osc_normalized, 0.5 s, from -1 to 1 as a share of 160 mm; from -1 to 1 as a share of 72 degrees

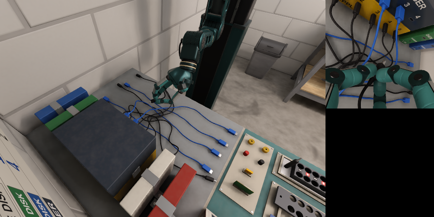R 453 -17 113, 60 -46 -65, -25 -89 39, 4, tips 0 -14 151, 3 2 146, -12 7 151. Base. Camera 779 236 542, -53 -36 -77, -59 81 3

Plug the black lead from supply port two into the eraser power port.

[0.378, 0.512, -0.002, 0.007, -0.001, 0.334, 1.00, 0.000, 0.000, 0.000, 0.000, 0.000, 0.000, 0.000, 0.000, 0.000, 0.000, 0.000, 0.000]
